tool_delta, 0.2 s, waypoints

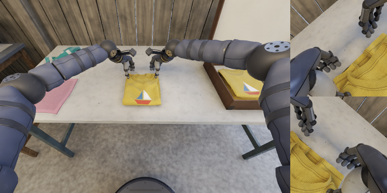R 53 442 581, -14 99 -5, -25 1 97, 60, tips 15 9 124, 21 84 125, 4 84 125, -13 84 121, -28 86 109. L -88 444 578, 14 99 -5, -26 -1 -97, 60, tips 15 -10 125, 21 -84 126, 4 -85 125, -12 -85 122, -27 -87 109. Base. Head 0 49. Camera 485, 0 75 66, 100 0 0

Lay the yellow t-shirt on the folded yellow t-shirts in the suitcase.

R499500515500500500501t500500500i500500500m500500500r500500500l500500500 L498500513500500500500t500500500i500500500m500500500r500500500l500500500 B500500500
